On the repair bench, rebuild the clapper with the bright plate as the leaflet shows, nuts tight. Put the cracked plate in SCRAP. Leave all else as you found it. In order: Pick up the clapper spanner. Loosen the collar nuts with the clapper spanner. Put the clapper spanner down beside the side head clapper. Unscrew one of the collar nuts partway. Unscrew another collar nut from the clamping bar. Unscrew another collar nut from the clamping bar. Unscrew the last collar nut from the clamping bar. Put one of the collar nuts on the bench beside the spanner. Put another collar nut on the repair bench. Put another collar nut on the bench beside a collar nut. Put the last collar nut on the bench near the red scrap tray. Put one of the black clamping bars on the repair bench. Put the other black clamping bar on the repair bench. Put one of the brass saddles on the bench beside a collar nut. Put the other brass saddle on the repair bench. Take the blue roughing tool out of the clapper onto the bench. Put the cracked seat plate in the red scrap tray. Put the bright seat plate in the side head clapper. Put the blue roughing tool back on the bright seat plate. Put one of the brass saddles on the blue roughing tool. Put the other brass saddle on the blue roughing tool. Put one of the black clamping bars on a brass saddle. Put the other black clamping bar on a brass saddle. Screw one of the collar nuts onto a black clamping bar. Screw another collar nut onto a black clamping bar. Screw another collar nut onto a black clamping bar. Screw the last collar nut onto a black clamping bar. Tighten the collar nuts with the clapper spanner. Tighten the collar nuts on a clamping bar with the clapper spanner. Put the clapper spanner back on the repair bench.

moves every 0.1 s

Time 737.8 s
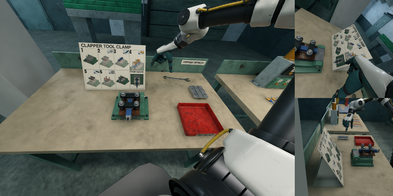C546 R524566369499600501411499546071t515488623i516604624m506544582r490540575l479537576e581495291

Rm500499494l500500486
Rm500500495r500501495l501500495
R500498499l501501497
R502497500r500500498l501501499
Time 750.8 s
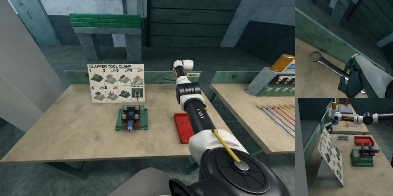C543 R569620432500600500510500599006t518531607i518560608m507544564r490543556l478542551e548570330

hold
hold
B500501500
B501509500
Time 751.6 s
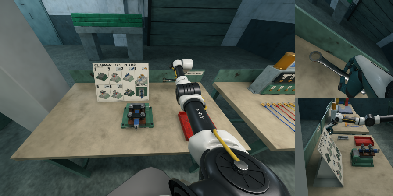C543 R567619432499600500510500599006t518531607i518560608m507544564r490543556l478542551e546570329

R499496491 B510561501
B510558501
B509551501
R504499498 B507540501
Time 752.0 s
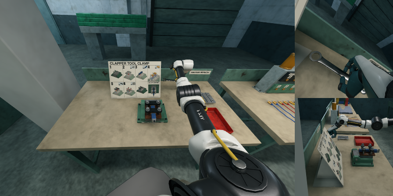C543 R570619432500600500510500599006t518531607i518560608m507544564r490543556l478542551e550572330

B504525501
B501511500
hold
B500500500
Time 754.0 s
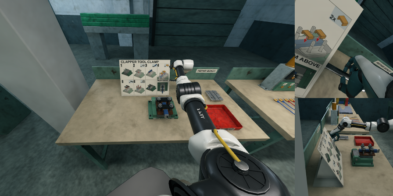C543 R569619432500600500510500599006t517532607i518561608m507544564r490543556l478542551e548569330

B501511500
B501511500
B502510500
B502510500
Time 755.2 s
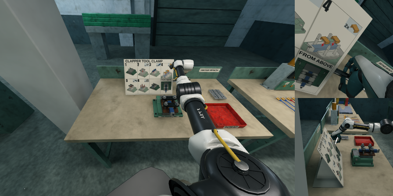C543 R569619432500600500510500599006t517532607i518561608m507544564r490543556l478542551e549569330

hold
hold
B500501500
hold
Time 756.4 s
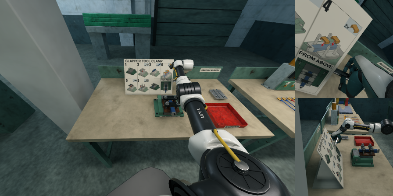C543 R569619432500600500510500599006t517532607i518561608m507544564r490543556l478542551e548569330

B500504499
B501504500
B501504500
B501505500
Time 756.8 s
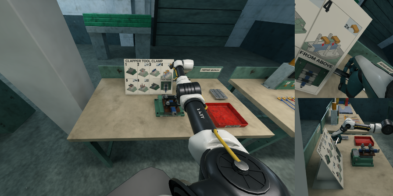C543 R569619432500600500510500599006t517532607i518561608m507544564r490543556l478542551e548569330

B501505500
B501505500
B501505500
B501505500
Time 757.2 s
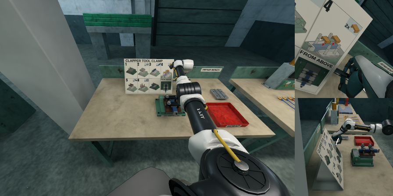C543 R569619432500600500510500599006t518532607i518561608m507544564r490543556l478542551e548569330

B501505501
B500506501
B500506500
B501506500
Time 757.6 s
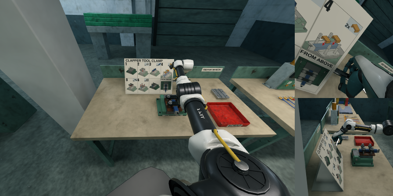C543 R569619432500600500510500599006t518532607i518561608m507544564r490543556l478542551e548569329

B501506500
B501506500
B501505500
B501505500
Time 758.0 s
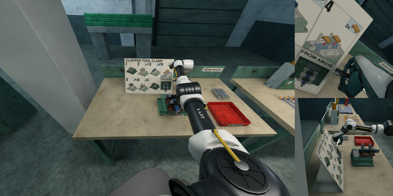C543 R569619432500600500510500599006t518532607i518561608m507544564r490543556l478542551e549569330

B501506500
B501506500
B501505500
B501505500
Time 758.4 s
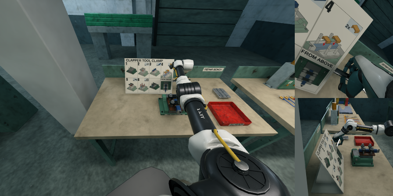C543 R569619432500600500510500599006t518532607i518561608m507544564r490543556l478542551e549569330

B501505500
B501505500
B500504500
B500504500
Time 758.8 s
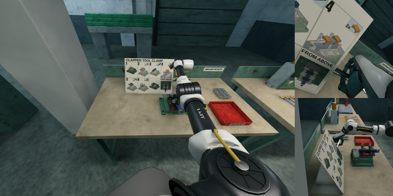C543 R569619432500600500510500599006t518532607i518561608m507544564r490543556l478542551e549569330

B501504500
B501504500
B501504500
hold
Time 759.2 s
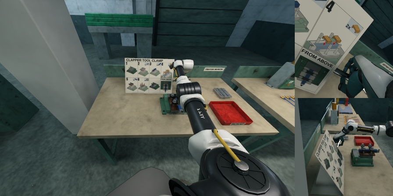C543 R569619432500600500510500599006t518532607i518561608m507544564r490543556l478542551e548569330

B500503500
hold
B500502500
B501502500
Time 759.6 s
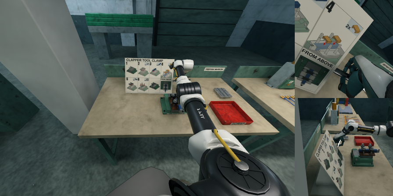C543 R569619432500600500510500599006t518532607i518561608m507544564r490543556l478542551e548569330

Rt501504498
hold
hold
B500501500
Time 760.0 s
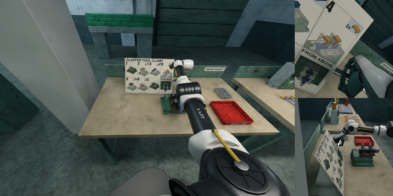C543 R569619432500600500510500599006t518531607i518561608m507544564r490543556l478542551e549569330

B500503500
B501505500
B501505500
hold
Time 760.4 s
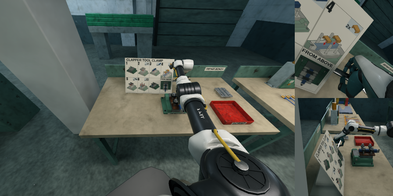C543 R569619432500600500510500599006t518531607i518561608m507544564r490543556l478542551e548569330

hold
B500501501
B500502500
B500503500
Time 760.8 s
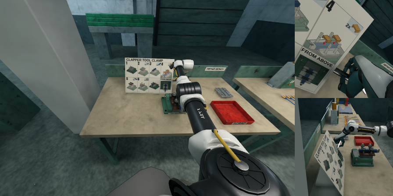C543 R569620432500600500510500599006t518531607i518561608m507544564r490543556l478542551e548569330

B501504500
B501504500
B501504500
B501505500
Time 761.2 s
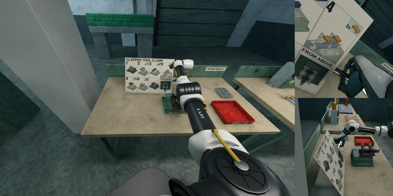C543 R569619432500600500510500599006t518531607i518561608m507544564r490543556l478542551e549569330

B501506500
B501506500
B500505500
B500505500
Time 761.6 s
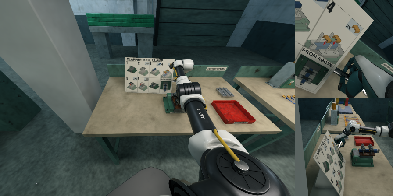C543 R569619432500600500510500599006t518531607i518561608m507544564r490543556l478542551e549569330

B501505500
B501504500
B501503500
B500503501
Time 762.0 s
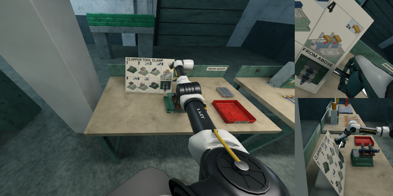C543 R569619432500600500510500599006t518531607i518561608m507544564r490543556l478542551e549569330

B500503501
hold
hold
hold
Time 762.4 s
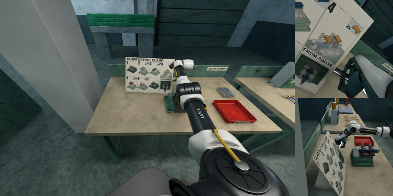C543 R569619432500600500510500599006t518531607i518561608m507544564r490543556l478542551e549569330

R500497492
R498496487
R497497482
R495497481
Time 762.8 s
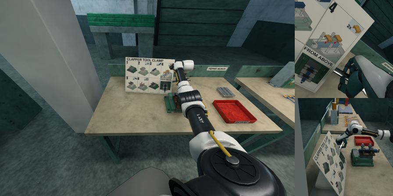C543 R569619429500600500510500599006t519531607i518561608m507544564r490543556l478542551e553581326

R495496478
R495496481
R498497488
hold
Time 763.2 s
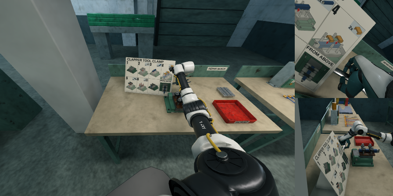C543 R567619423500600500510500599006t519531607i518561608m507544564r490543556l478542551e560590321

hold
hold
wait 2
R499497498
R499497499
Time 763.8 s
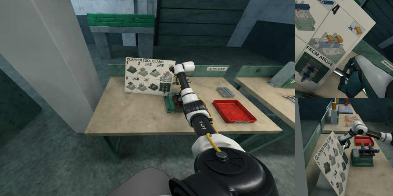C543 R567619423500600500510500599006t518531607i518561608m507544564r490543556l478542551e560590321

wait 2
R499497498
hold
R498497497
R495497495500500499500
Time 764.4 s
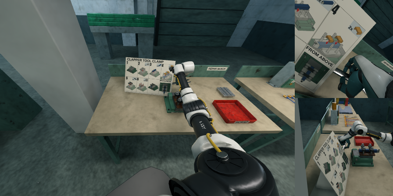C543 R567619423500600500510500599006t518531607i518560608m507544564r490543556l478542551e560590321

R490498491500499497500
R483499486500498495500
R477499481500497493500
R474498479500497492500
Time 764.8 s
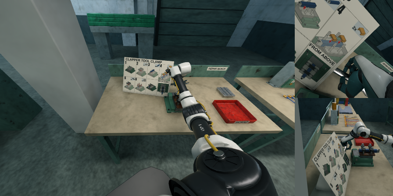C543 R562620419506600500508499600003t519533606i519559608m507544564r490543556l478542551e560595318

R472498478500497491500t499503498i500496498
R473499479499497491500t499502499i500497499
R473499479499497492500
R473499479499497492500t500502500i500498500
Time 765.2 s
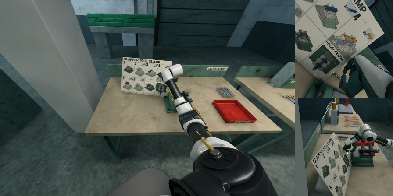C543 R552619411517598500504499600000t518537604i519554606m507544564r490543556l478542551e557603314

R477499482499497493500t500502500i500498500
R488499490t500502500i500498500
Rt499503502i500497502m500499510r500497510l501497508
hold
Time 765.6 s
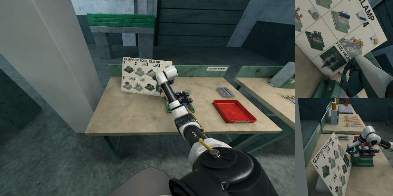C543 R546620407524597500501499600000t518539605i519552607m507544566r490542559l478540553e553606312

R500497499t500503502
R499492498t501500500i500499499r500500502e500494500
R499485498501500500500t501502498i501496497m499500500r500501499l500501499e500487499
R499476498i501496498m500500497r500500497l500501498e500478499
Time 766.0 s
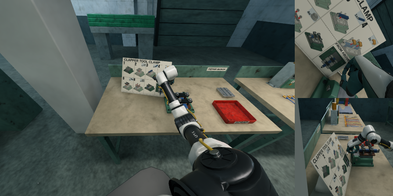C542 R546619407523597500501499600000t518540607i519552608m506543573r490540566l479539559e552606312

R500471498t500503499r500500497l501500497e499473500
R500469498m500500497r500500497l501500497e498471501
R500472499m500500498l500501498e498472500
R499475499i500498498m500500498r500501498e498473500
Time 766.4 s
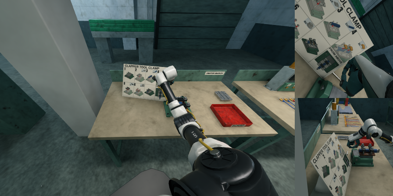C541 R545618410523597501501499600000t517540607i520551608m506543570r490540562l479540556e550605315

R500476499e499474499
R500476498t500502498e500475499
R500477498e500475499
R499477498e499475499
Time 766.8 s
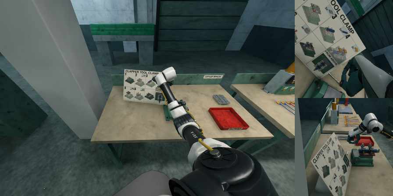C541 R544619411523597501501499600000t517540606i519551608m507543569r490541561l478540555e549605316

R499476499e499475500
R499476499i500499499e500476500
R500479499t500502499e500477500
R500485498e501481498
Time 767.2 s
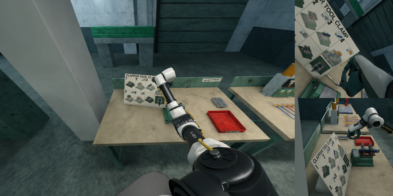C540 R543620412523597501501499600000t517540606i519551607m507543569r490541561l478540555e548605316

R500492498
hold
hold
hold
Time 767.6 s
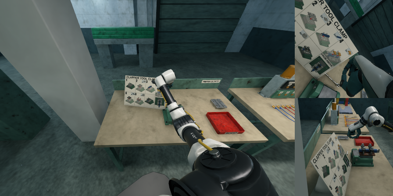C540 R543622412523597501501499600000t517540606i519551607m507543569r490541561l478540555e548606316

R499496499500500500500
R499496498i501498499
Rt501500501i500500501
R500497498t501492510i498511512m499499510
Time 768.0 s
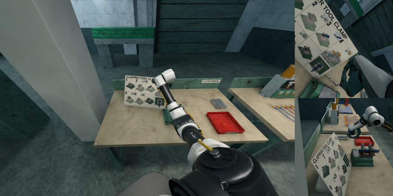C540 R543621412523597501501499600000t517540606i520552608m507543569r490541561l478540555e547606316

Rt499475518i497533519m498509535r500500501
Rt497458516i500545515m498537552r500500502l500500502
Rt499461508i505538504m500561543l501499503
Rt500473500m502552520r500500502
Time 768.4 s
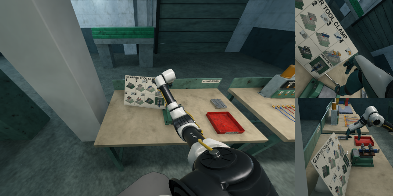C540 R543621412523597500501499600072t516500625i519597627m504577623r490541563l478540557e548606316

Rt499487498i505509498m502528503r500500502l500499503
Rm501510499r500500502l500500502
Rl500500501
Rr500499501
